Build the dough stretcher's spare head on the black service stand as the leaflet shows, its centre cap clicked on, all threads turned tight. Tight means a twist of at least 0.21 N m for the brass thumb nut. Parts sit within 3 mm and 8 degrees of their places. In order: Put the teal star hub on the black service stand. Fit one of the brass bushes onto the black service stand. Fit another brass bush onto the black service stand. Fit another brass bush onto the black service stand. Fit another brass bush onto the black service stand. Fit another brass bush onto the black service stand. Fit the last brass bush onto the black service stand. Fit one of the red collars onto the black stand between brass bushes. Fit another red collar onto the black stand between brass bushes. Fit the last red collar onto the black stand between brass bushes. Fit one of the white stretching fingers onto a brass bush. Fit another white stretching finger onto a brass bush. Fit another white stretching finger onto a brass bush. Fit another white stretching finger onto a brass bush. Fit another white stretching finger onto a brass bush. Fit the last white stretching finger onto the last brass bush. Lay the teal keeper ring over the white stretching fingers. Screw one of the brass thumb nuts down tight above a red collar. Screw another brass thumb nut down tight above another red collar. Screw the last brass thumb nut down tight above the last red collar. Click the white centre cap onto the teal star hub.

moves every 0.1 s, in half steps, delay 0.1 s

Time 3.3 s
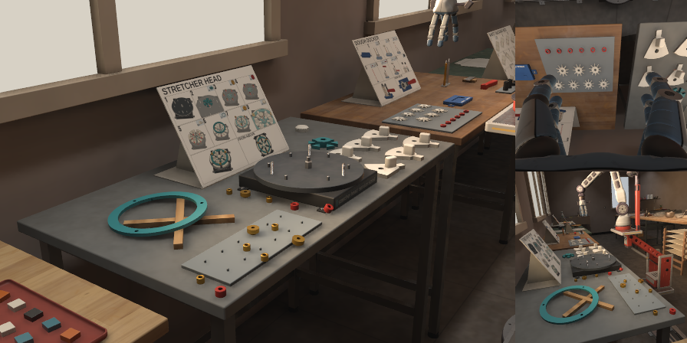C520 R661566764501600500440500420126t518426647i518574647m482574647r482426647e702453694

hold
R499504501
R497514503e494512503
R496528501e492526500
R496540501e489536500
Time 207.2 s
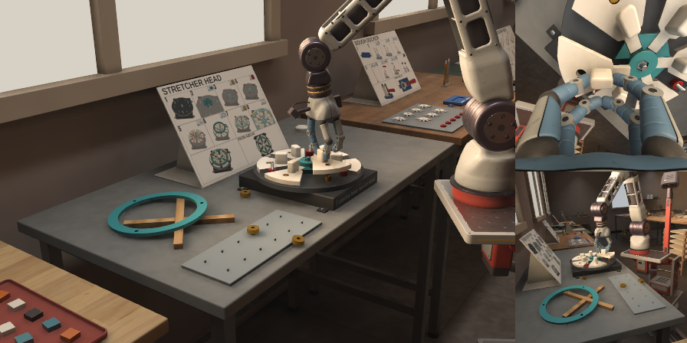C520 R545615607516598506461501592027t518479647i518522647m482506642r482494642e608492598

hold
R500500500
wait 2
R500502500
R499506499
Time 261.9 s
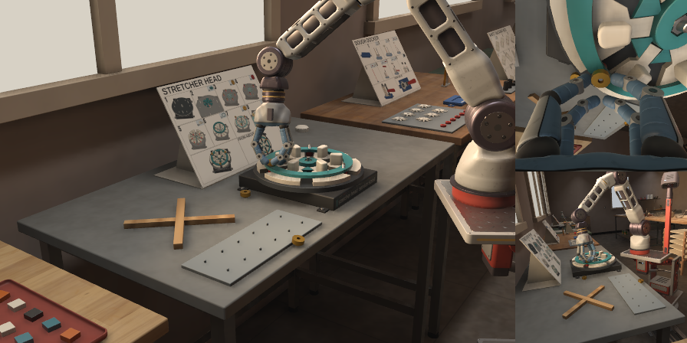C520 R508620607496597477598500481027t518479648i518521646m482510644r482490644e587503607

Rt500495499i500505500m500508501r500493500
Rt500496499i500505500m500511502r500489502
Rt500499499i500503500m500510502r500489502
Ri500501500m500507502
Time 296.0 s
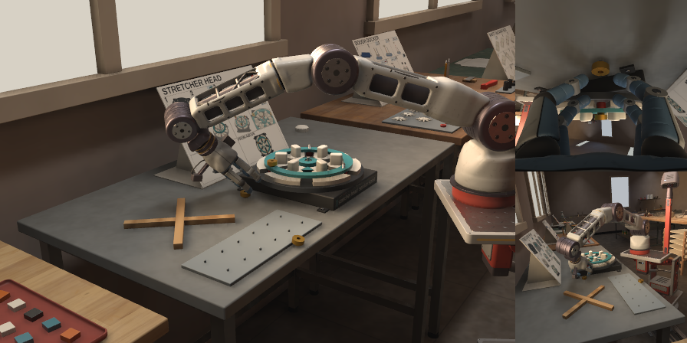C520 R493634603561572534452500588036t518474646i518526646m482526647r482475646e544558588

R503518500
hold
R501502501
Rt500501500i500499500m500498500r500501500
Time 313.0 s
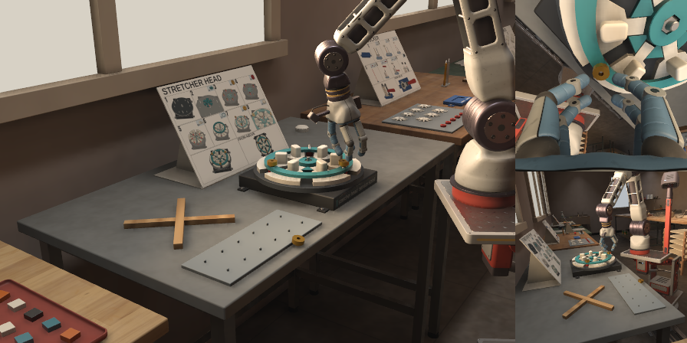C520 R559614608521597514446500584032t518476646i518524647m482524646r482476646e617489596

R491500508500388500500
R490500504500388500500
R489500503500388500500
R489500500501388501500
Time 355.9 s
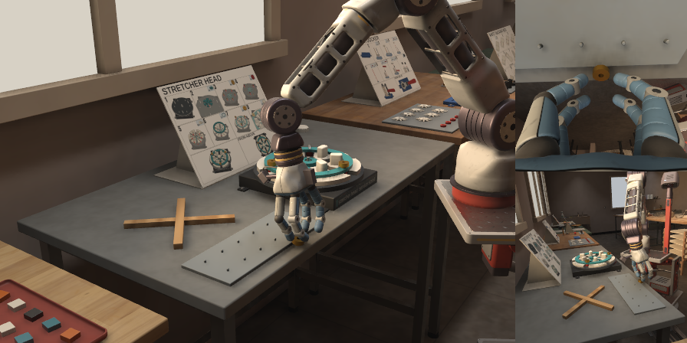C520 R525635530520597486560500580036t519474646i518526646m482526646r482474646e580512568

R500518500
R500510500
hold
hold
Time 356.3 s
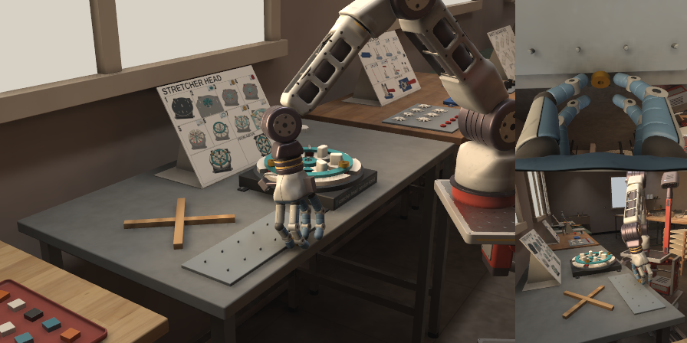C520 R525638530519597486560500580036t519474646i518526646m482526646r482474646e578514567

Rt500501500i500499500m500499500
Rt500505500i500495500m500496500r500504500
Ri500492500m500492500r500507500
Rt500505500i500495500m500496500r500509500
Rt500505500i500495500m500496500r500504500
Rt499500500i500499500m500496500r500504500
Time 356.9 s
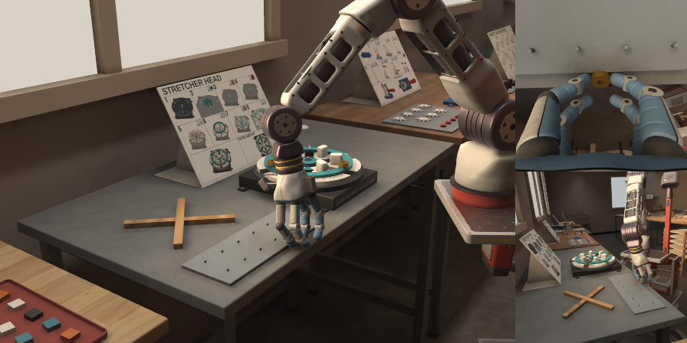C520 R525638530519597486560500580025t519479647i518520647m482520646r482482646e578514567

Rt500499500
Rt500507498i500490497m500493498r500507498
Rt500514495i500481493m500486494r500515494
Rt500519492i500475489m500480490r500521490
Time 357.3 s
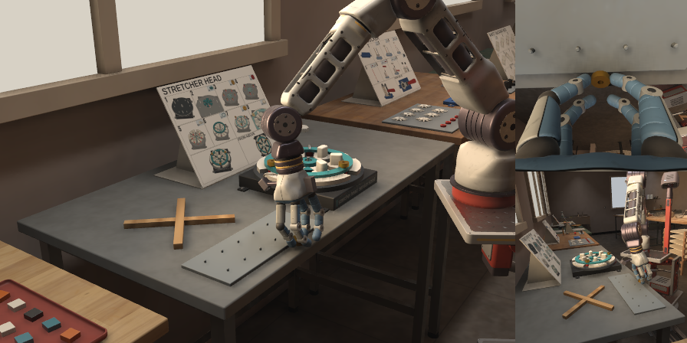C520 R525638530519597486560500580023t518480647i518519647m482514645r482487645e578514567

Rt500518493i500475489m500485493
R500494500t500518493i500474488m500489495r500511495
R500488500
R500482500
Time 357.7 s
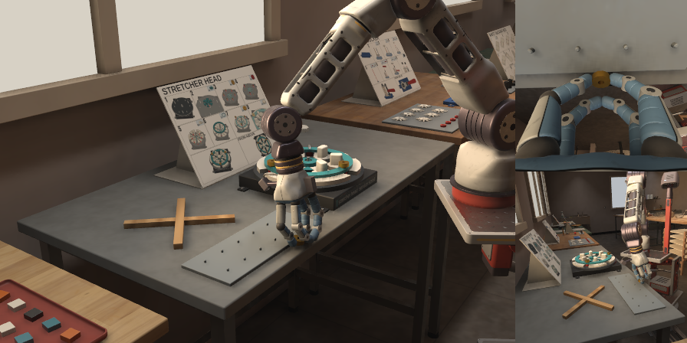C520 R525638530520597486560500580021t518482646i518519646m482506642r482495641e579513567

R500478500
R500476500
R500478500
R500486500
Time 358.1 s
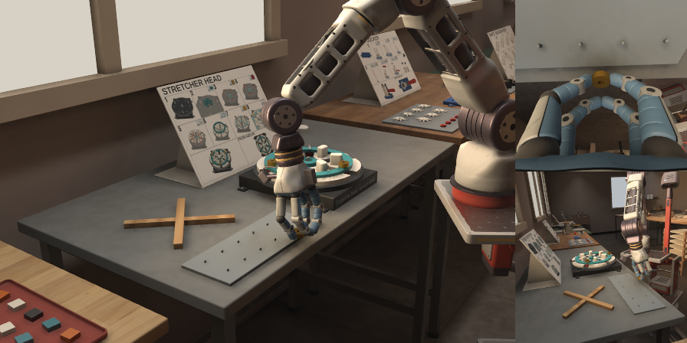C520 R525633530519597486560500580021t518482646i518519646m482506642r482495642e581511568

hold
hold
R500482503500494500500
R501462510500486500500
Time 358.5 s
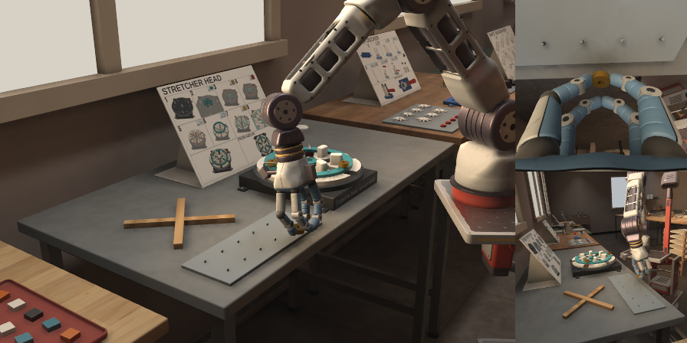C520 R525632530519597486560500580021t518482646i518519646m482506642r482495642e581511568

R504452541499470499500
R506452572497454497500
R508462593499442496500
R509476600499434496500
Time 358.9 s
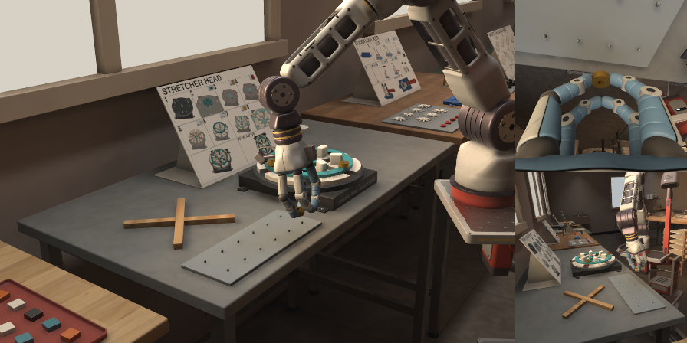C520 R526621541524597490536501593021t518482646i518519646m482506642r482495642e585506575

R509486600500432497500
R509488595501432496500
R509490589503430494500
R508492588503430494500
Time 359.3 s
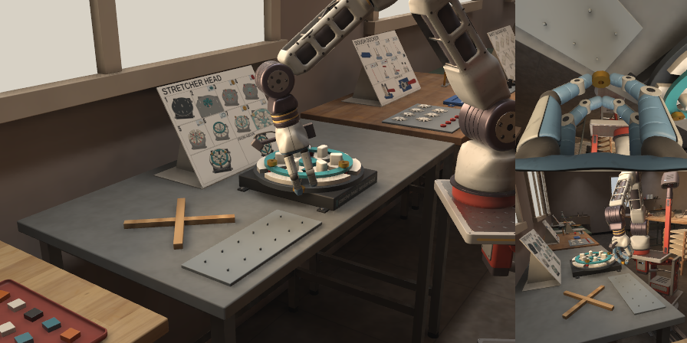C520 R527618560528596501492501600021t518482646i518519646m482506642r482495642e586505580

R508490585503432497500
R509490584503432497500
R509490581506432497500
R509490581506430497500
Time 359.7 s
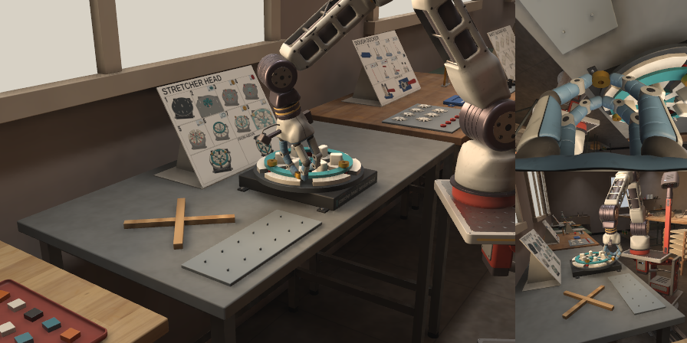C520 R529616582526595519438501579021t518482646i518519646m482506642r482495642e590501585

R509490581506430497500
R511490582506432497500
R511490582504432499500
R511490585506432500500
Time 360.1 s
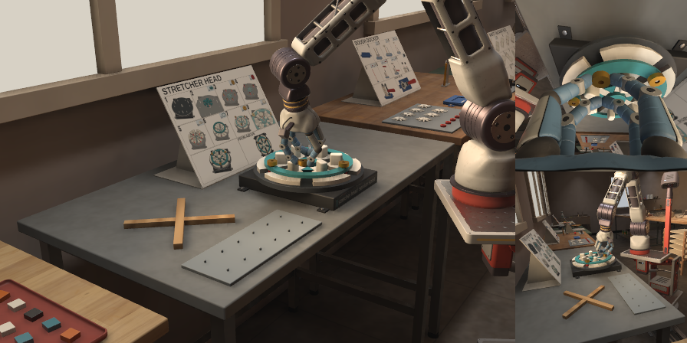C520 R530613601514593533407501537021t518482646i518519646m482506642r482495642e598496590

R510490588507432501500
R512488589507432501500
R512486595506432500500
R513488599507432501500
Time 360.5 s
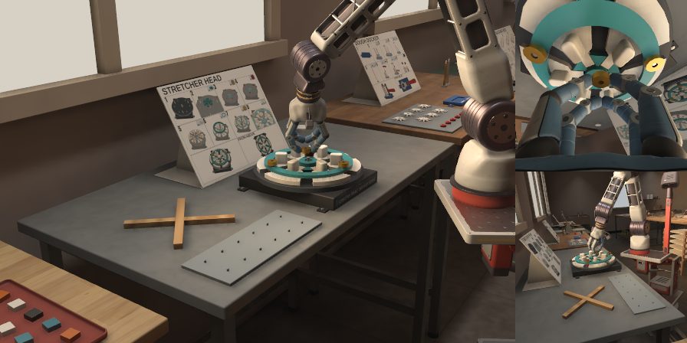C520 R531611620495592539401500486021t518482646i518519646m482506642r482495642e609492596

R513488602506436503500
R510488599506442503500
R509492586506452503500
R509498569504464501500
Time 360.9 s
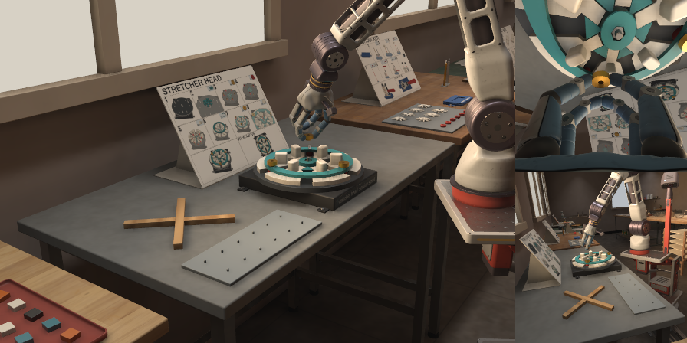C520 R533609640478591535415500447021t518482646i518519646m482506642r482495642e617489601

R505506548503478500500
R503512528501490501500
R500508511
R500502503
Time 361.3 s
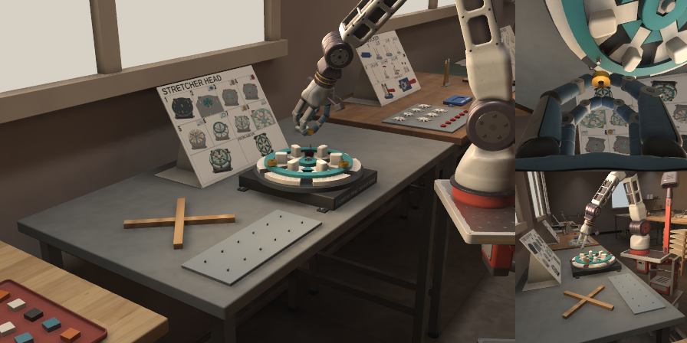C520 R534610651470590532427500432021t518482646i518519646m482506642r482495642e618490606

R500498500501500499500
hold
hold
R501502499
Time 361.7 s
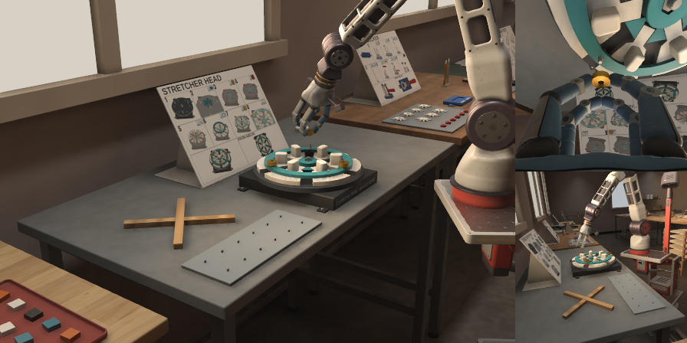C520 R534610651471590532427501432021t518482646i518519646m482506642r482495642e618490605

R503504497
R503508497
R501510499
R500510500
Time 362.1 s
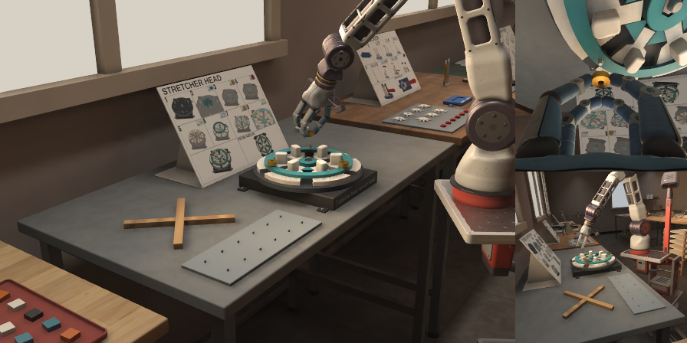C520 R534611651471590532427501432021t518482646i518519646m482506642r482495642e617490606

R500510500
R500510500
R500510500
R500510500
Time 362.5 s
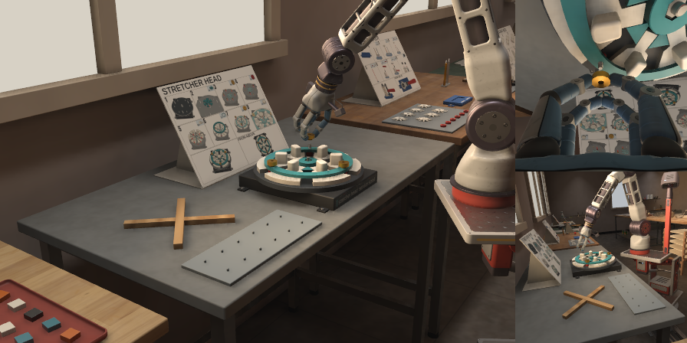C520 R534614651471590532427501432021t518482646i518519646m482506642r482495642e616490606

R500510500
R500508500
R500508500
R500510500
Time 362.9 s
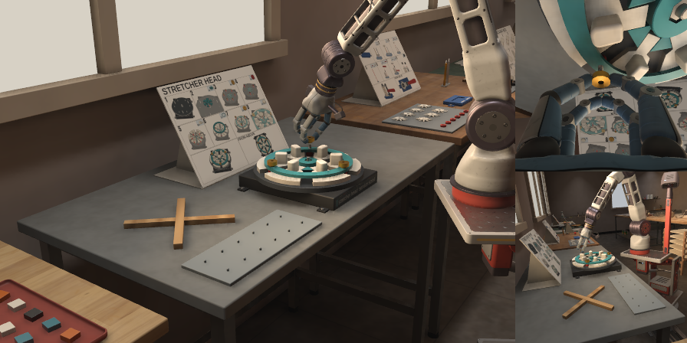C520 R534616651471590532427501432021t518482646i518519646m482506642r482495642e614491607

R500510500
R500510500
R500510500
R500510500
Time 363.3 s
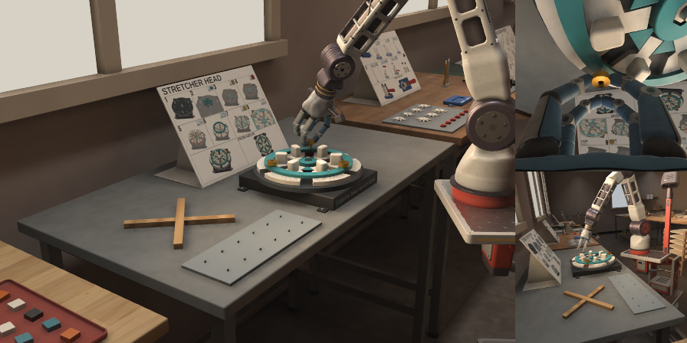C520 R534618651471590532427501432021t518482646i518519646m482506642r482495642e613491607

R500506500
R500500500
hold
hold
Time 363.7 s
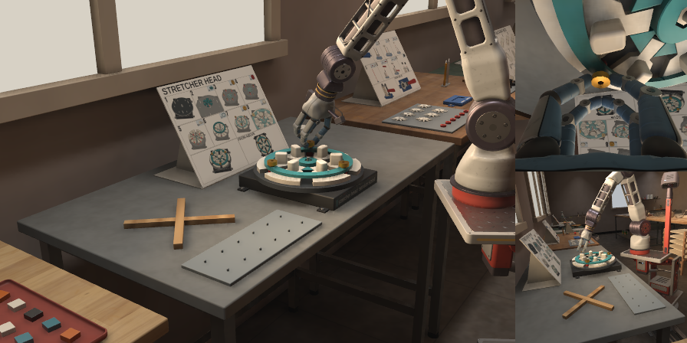C520 R534619651471590532427501432021t518481646i518518646m482506642r482495642e612491608

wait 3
R500500500500518500500
R501500501499542501500t500525488i500465482m500480489r500520488
R504502501497570500500t500527487i500463480m500478487r500522487
R504500501499594499500t500528486i500462479r500522486
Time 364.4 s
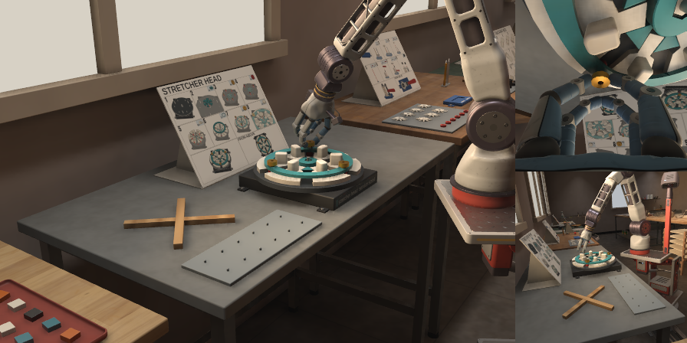C520 R535619651478590537414500449021t518482646i518518646m482506641r482496641e609493607

R504500501499606499500m500478487r500522486
R506502500500612500500
R506500497500614500500
R506500497499616499500
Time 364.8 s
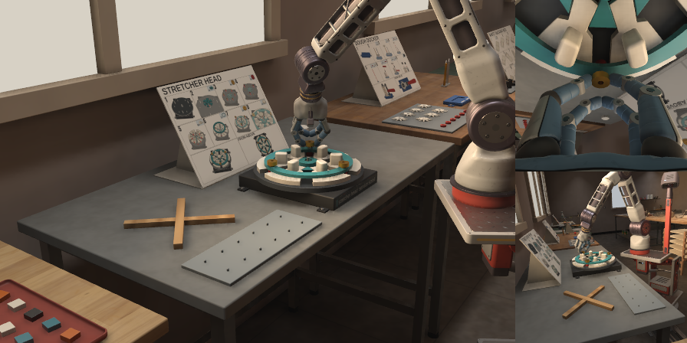C520 R537619652512590541404500527021t518482646i518518646m482506641r482496641e596498608

R504500496499616499500
R503500494499616499500
R501500493499614499500
R500500494499614499500
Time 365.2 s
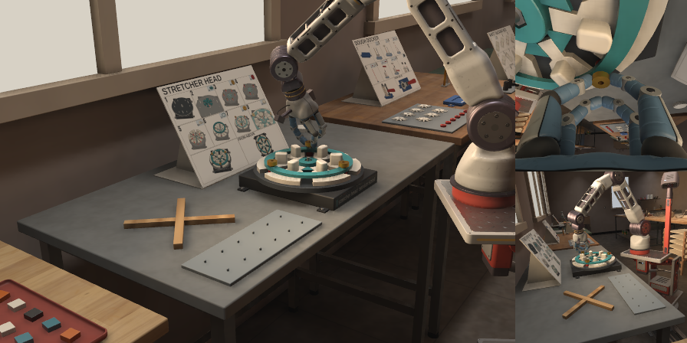C520 R539619650540590517458501591021t518482646i518518646m482506641r482496641e586506616

R499500493499616501500
R497500494499616501500t501526487i500464481m500479488r500521487
R494500494497614500500t501521491i500470486m500485493r500515492
R494500494497612500500t501518493i500474489m500489495r500511495
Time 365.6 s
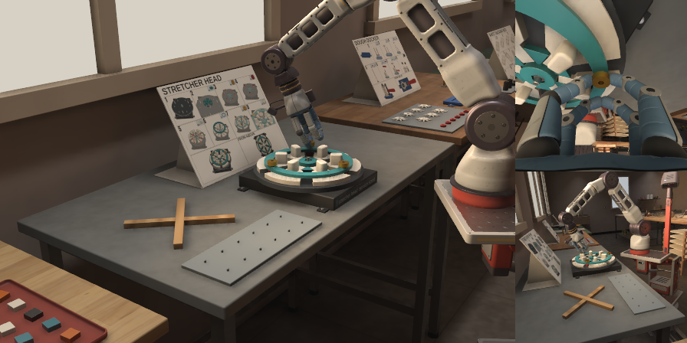C520 R540619648539590481543500591021t518482646i518518646m482506642r482496641e586508626

R494500497500588500500t500516494i500477491m500492497r500508497
R496500499500556500500t500514495i500479492m500494497r500506497
R497500500499528501500t500513495i500482493m500496498r500504498
R499500501499510501500t500510496i500483494m500498499r500502499
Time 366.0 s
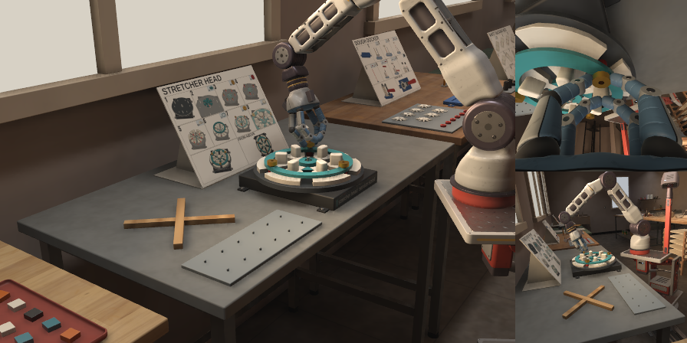C520 R538619646523590463585500553022t518482647i518519647m482507642r482495642e590507629

Rt500510497i500485495m500499500r500501500
Rt500509497i500486495m500499500r500500499
Rt500508497i500488496m500499500r500500499
Rt500503499i500495499m500499500r500501500
Rt500500499i500499500m500500499r500501500
Rt500499500i500501500m500501500r500500501
Rr500499500
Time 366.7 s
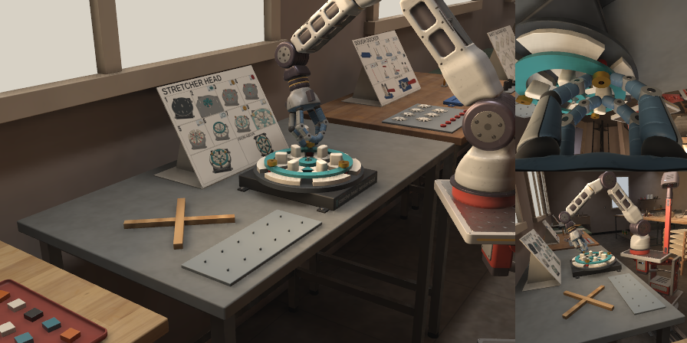C520 R538619646522590462586501552025t518480647i518521647m482508643r482493643e591507629

Rt500499500i500501500m500501500
Rt500498500i500502500m500503500r500498500
Rt500495500i500505500m500508501r500492501
Rt500497500m500511503r500487503
Ri500501500m500510503r500488503
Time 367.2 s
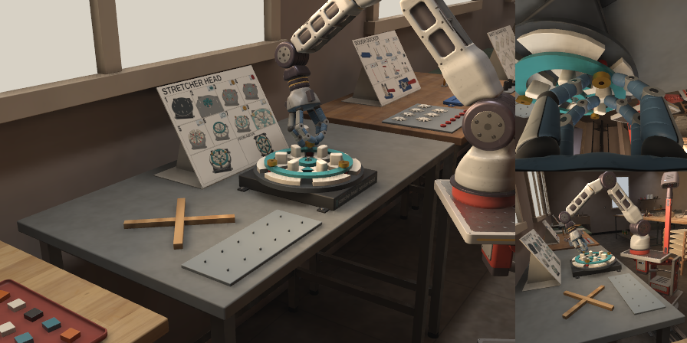C520 R538619646522590462586501552034t518476647i518525647m482515644r482486644e591507629

Ri500499499m500508502r500491502
Rr500495501
Rt501500500
R501494499504484501500r500498500
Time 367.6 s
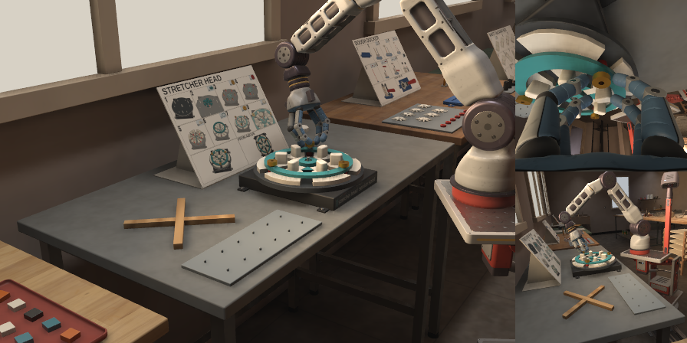C520 R538619646522590462586501552033t518476647i518524646m482523646r482477646e591507629

R504488499508464506500
R506484500511438509500r500499500
R508482503510412510500
R507484504508398511500
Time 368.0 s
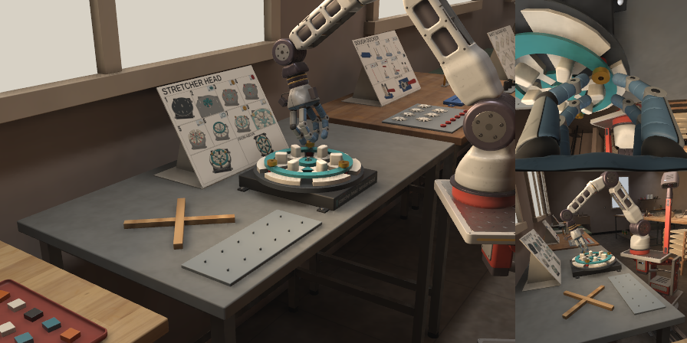C520 R540616647530593480554501584033t519476647i518524646m482523646r482476646e592504623

R506490509507396513500
R504496510504396513500
R501500510500396514500
R498500510498396510500
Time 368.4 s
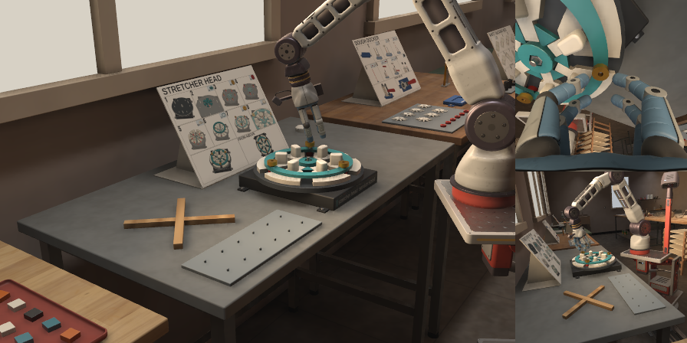C520 R540615650525597505478501597033t519476647i518524646m482523646r482476646e597500616

R496500510501396504500
R494500508501396501500
R493500507501396501500
R491500506501396501500
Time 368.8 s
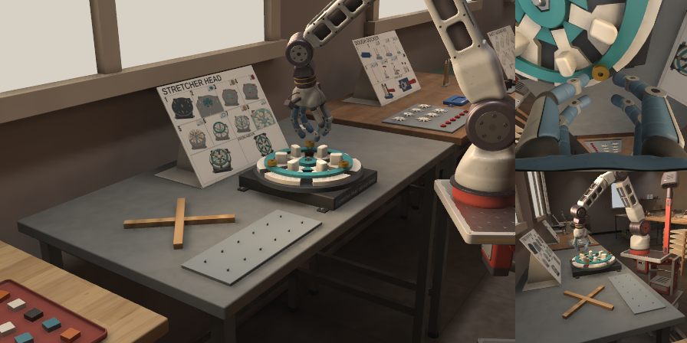C520 R538615652513597520415500552033t519476647i518524646m482523646r482476646e602496612

R490500504500396500500
R490500501500396500500
R489500500501396501500
R489498497501402501500
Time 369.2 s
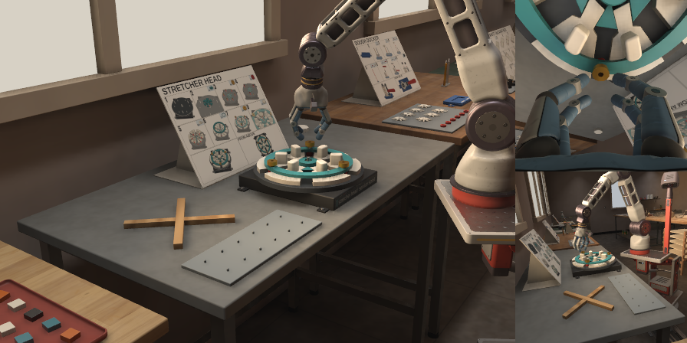C520 R536615653494597523403500476033t519476647i518524646m482523646r482476646e608493610

R492500497501408501500
R493500496500414500500
R494498494500418500500
R496500493501422501500
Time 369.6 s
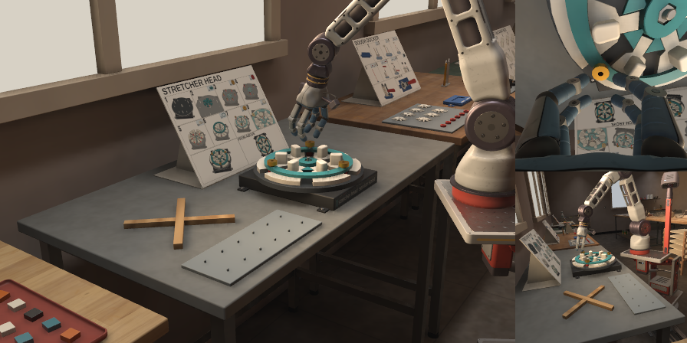C520 R534615651482597516432500427033t519476647i518524646m482523646r482476646e611492611

R496504493501422501500
R496508493500422500500
R497510491500422500500
R500514492501418501500
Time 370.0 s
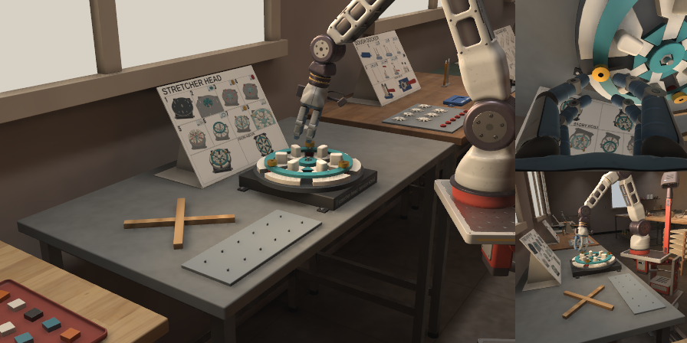C520 R533616649476597503484499401033t519476647i518524646m482523646r482476646e612492613

R500516492501414501500
R501514493500426500500
R501510496500446500500t500501499
R501506496501468501500t500505499i500497500m500497500r500503500
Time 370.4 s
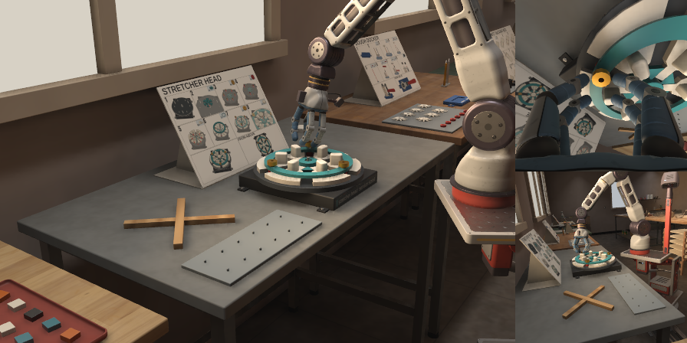C520 R533619647478597489540499408033t519476647i518524646m482523646r482476646e609494617

Rt500505500i500496500m500496500r500504500
R500500500500498500500i500496500r500504500
Rt500499500i500496500m500496500r500504500
Ri500501500m500496500r500504500
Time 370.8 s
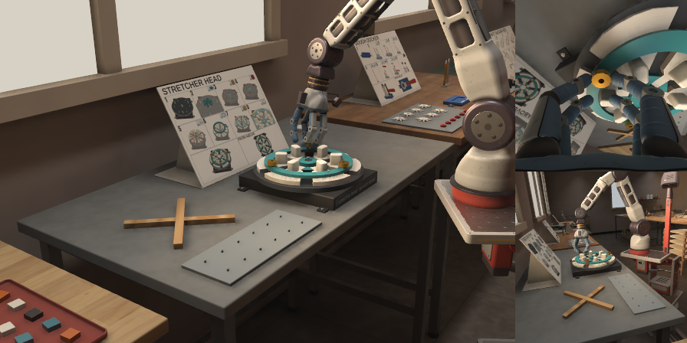C520 R533619647479597488549500413026t519480647i518521647m482519646r482480646e608495618

Rt500507498i500491498m500493498r500508498
Rt500518494i500477491m500480491r500521491
Rt500526488i500465482m500469483r500531483
R499500501500512500500t500526487i500463480m500474485r500526484
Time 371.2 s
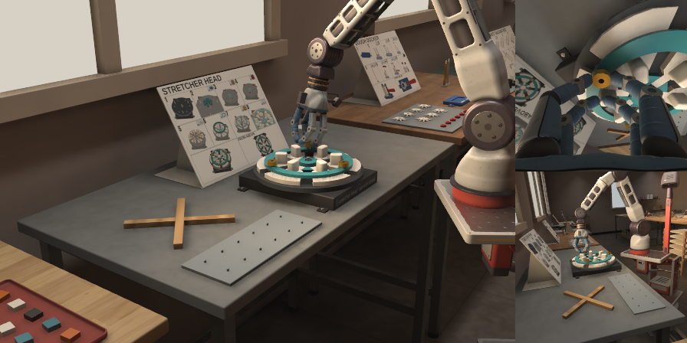C520 R533619647479597488549500413021t519482646i518519646m482505641r482495641e608495618

R500500503500530500500t500527487i500462479m500478487r500522487
R500500506500552500500
R500500508499572499500
R500500508499582499500
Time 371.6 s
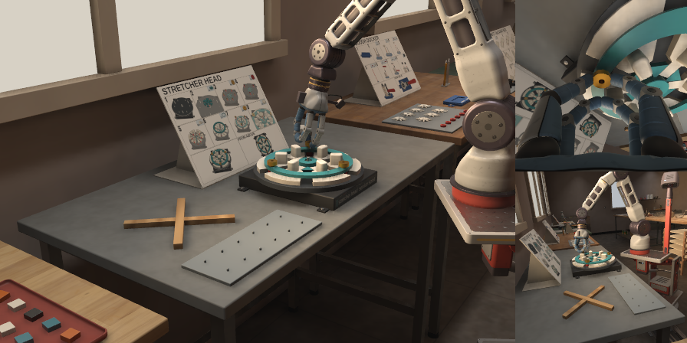C520 R533619648476597496514499401021t519483646i518519646m482505641r482495641e609494616

R501500507500582500500
R503500506500580500500
R503500506499578499500
R504500507499578499500
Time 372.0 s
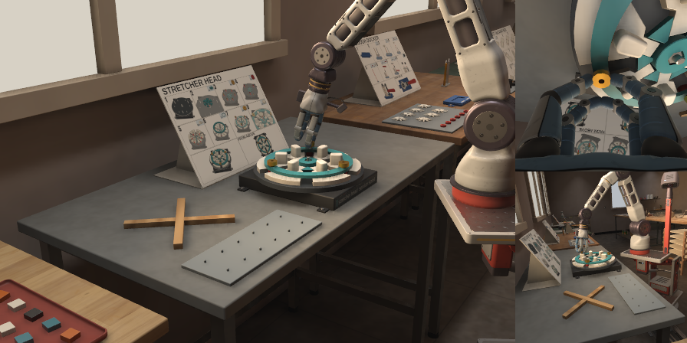C520 R533619651478597511455500411021t519483646i518519646m482505641r482495641e609493613

R506502506499576499500
R504502504500578500500
R506500503500582500500
R508500503499586499500
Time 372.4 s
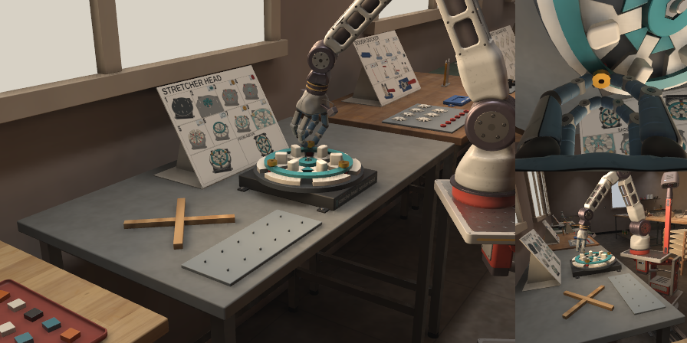C520 R535619652488597521413500451021t519483646i518519646m482505641r482495641e607494611

R507502501499592499500
R508502500500604500500
R510502499500614500500
R510500496499616499500
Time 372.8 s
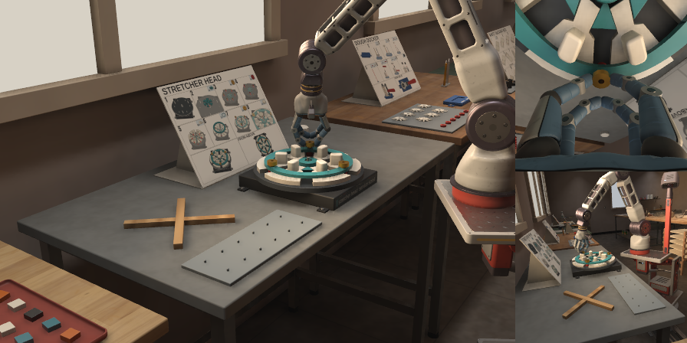C520 R538619653506597523403500526021t519482646i518519646m482505641r482495641e601496612

R507500493499616499500
R506502492500616500500
R504502490500616500500
R502500490499616501500
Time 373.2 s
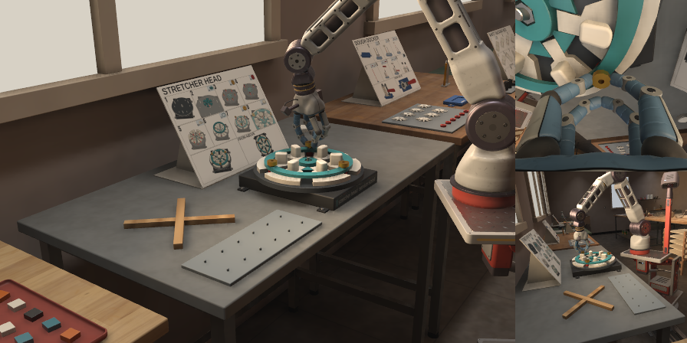C520 R540619650522597511457500590021t519482646i518519646m482505641r482495641e596500615

R500500489497616500500
R497500489499616499500
R494500489499616499500t500524489i500467484m500483491r500518490
R492500491499616501500t500521491i500472488m500487494r500513494
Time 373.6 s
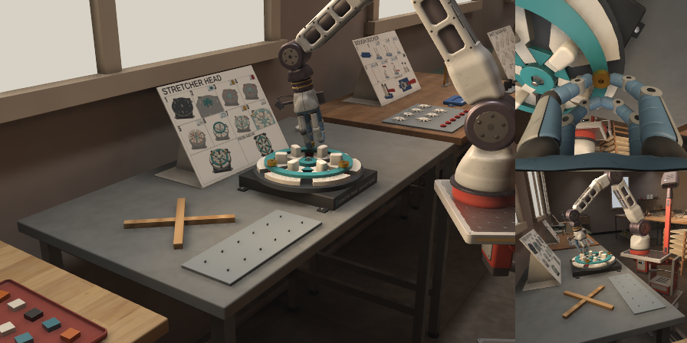C520 R540620647522597490541500591021t519482646i518519646m482505641r482495641e595501620

R492500494499604501500t500518493i500475490m500490496r500510496
R493500496499574499500t500517494i500478491m500492497r500508497
R496500499499544499500t500515494i500480492m500494497r500506497
R497502500499520501500t500514495i500482493m500496498r500504498
